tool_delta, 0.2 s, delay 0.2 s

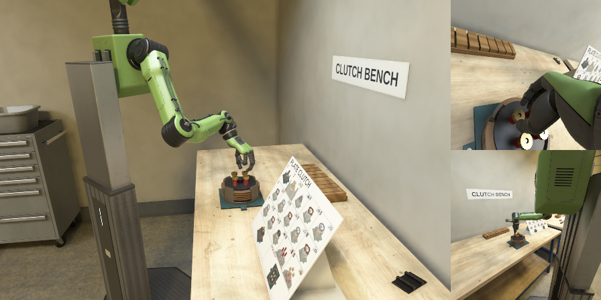R 58 513 1292, -1 100 2, 78 2 -62, 27, tips 14 25 125, 23 67 126, 6 68 125, -10 40 66. Base. Camera 646, -2 32 95, 100 5 0

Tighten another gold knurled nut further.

R502499500499500474501t500499500i500500500m500500500r500500500 B500500500
